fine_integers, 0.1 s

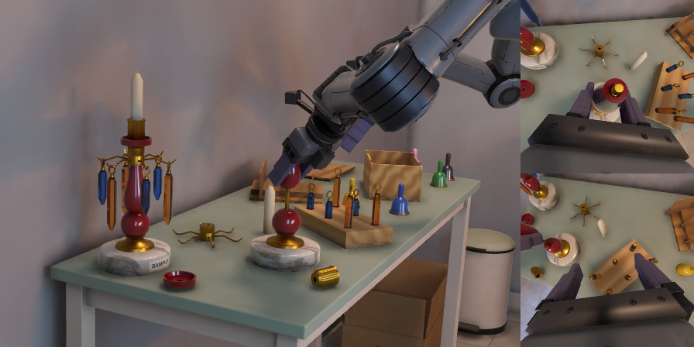R 369 -137 212, 55 15 -82, 26 -97 0, 94. L 437 74 170, 57 -33 -76, -50 -87 0, 47. Base. Camera 21 1584 518, 29 -93 -22, -95 -31 4
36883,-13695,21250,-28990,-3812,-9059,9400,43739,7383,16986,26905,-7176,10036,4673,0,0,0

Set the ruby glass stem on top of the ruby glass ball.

36935,-13750,21284,-28990,-3816,-9068,9400,43791,7255,14446,26851,-7151,10088,3693,0,23,1
